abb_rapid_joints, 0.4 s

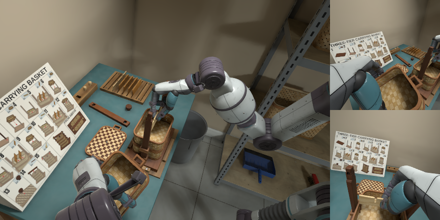R joints 22 12 -9 129 12 -92 39, 597 -130 189, 11 34 -93, 97 -24 3, 0, tips 21 49 153, 24 69 155, 9 56 78. L joints 88 65 -90 109 94 -36 21, 632 184 214, -21 -42 -88, -90 44 1, 119, tips 23 25 147, 30 -116 154, 5 -115 154. Torso joints 542. Base. Camera 487 456 795, 10 -71 -69, -95 -28 15
T_ROB_R: MoveAbsJ [22.2,12.4,-9.2,129.1,12.1,-91.9,38.6], vmax, fine, tool0;
T_ROB_R: g_MoveTo 0.0;
T_ROB_R: Set_thumb [21.3,49.4,153.4];
T_ROB_R: Set_index [24.5,68.6,155.0];
T_ROB_R: Set_middle [8.8,56.2,78.2];
T_ROB_L: MoveAbsJ [87.5,64.8,-90.1,109.3,94.2,-35.5,20.5], vmax, fine, tool0;
T_ROB_L: g_MoveTo 119.0;
T_ROB_L: Set_thumb [23.2,24.5,147.1];
T_ROB_L: Set_index [29.6,-115.6,153.6];
T_ROB_L: Set_middle [5.4,-114.8,154.5];
Set_torso [541.8];
Set_base [0.0,0.0,0.0];

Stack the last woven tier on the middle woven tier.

T_ROB_R: MoveAbsJ [21.0,12.5,-9.3,128.5,12.0,-89.8,38.1], vmax, fine, tool0;
T_ROB_R: g_MoveTo 0.4;
T_ROB_R: Set_thumb [22.2,58.6,150.0];
T_ROB_R: Set_index [25.6,60.0,151.9];
T_ROB_R: Set_middle [8.8,56.2,78.0];
T_ROB_L: MoveAbsJ [87.5,64.8,-90.1,109.3,94.2,-35.6,20.6], vmax, fine, tool0;
T_ROB_L: g_MoveTo 104.6;
T_ROB_L: Set_thumb [21.1,19.5,148.8];
T_ROB_L: Set_index [29.5,-111.5,153.9];
T_ROB_L: Set_middle [5.8,-104.4,153.5];
Set_base [-0.2,0.0,0.0];
